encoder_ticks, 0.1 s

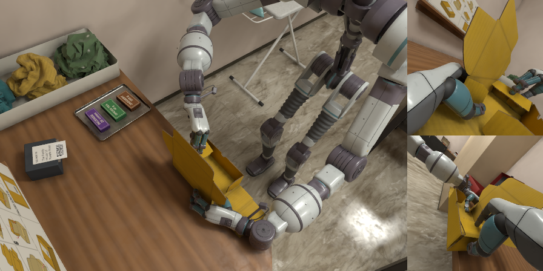R joints 50 49 -48 110 67 -38 -27, 654 -105 847, 28 21 -94, 40 86 31, 32, tips 21 21 153, 22 93 154, 9 54 93. L joints 42 13 -9 68 96 -67 -25, 736 54 798, -25 -89 -39, -89 37 -26, 46, tips 30 -27 153, 30 -94 155, 6 -93 154. Torso joints 495. Base. Camera 1148 366 1895, -43 -38 -82, -76 64 10
2617,2609,1503,3302,2813,1620,1737,32,21,21,153,22,93,154,9,54,93,2531,2195,1950,2825,3145,1283,1767,46,30,-27,153,30,-94,155,6,-93,154,495,0,0,2048

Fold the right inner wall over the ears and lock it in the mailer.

2658,2596,1467,3304,2756,1550,1707,23,22,29,152,22,89,154,9,54,91,2531,2194,1950,2820,3143,1285,1759,50,21,-23,153,30,-92,154,5,-93,155,495,0,0,2048
